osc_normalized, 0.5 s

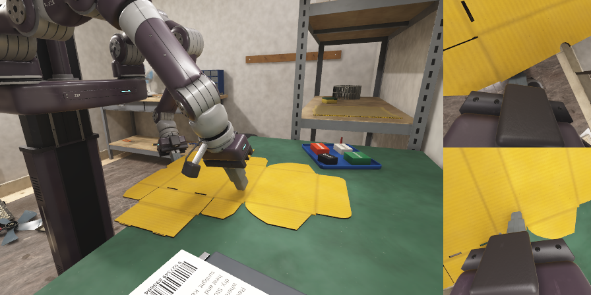R 617 -56 893, 19 43 -88, 98 -12 16, 0. L 335 88 819, 54 -37 -76, -54 -84 3, 0. Base. Camera 796 -506 1126, -43 85 -29, 90 44 -2

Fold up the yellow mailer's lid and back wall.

[0.046, 0.119, -0.062, 0.019, -0.004, 0.345, 0.99, 0.000, 0.000, 0.000, 0.000, 0.000, 0.000, 1.00, 0.000, 0.000, 0.000]
